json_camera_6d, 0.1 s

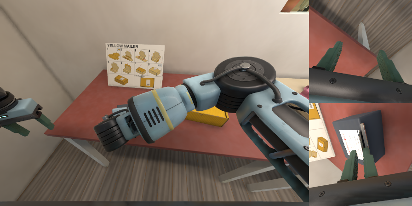R -127 72 468, -11 -1 99, 10 99 2, 12. L -429 96 378, -1 70 71, -94 24 -24, 68. Base. Head 0 46. Camera 494, 0 -69 -72
{"right": {"position": [-0.127, 0.072, 0.468], "rotation": [0.989, -0.102, 0.107, 0.100, 0.995, 0.021], "gripper": 0.012}, "left": {"position": [-0.429, 0.096, 0.378], "rotation": [0.337, 0.675, -0.657, -0.941, 0.236, -0.241], "gripper": 0.068}, "base": [0.000, 0.000, 0.000], "head": [0.002, 0.803]}

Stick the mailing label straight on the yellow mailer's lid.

{"right": {"position": [-0.127, 0.078, 0.471], "rotation": [0.989, -0.103, 0.106, 0.101, 0.995, 0.021], "gripper": 0.012}, "left": {"position": [-0.428, 0.096, 0.378], "rotation": [0.337, 0.675, -0.656, -0.941, 0.236, -0.241], "gripper": 0.068}, "base": [0.000, 0.000, 0.000], "head": [-0.001, 0.803]}
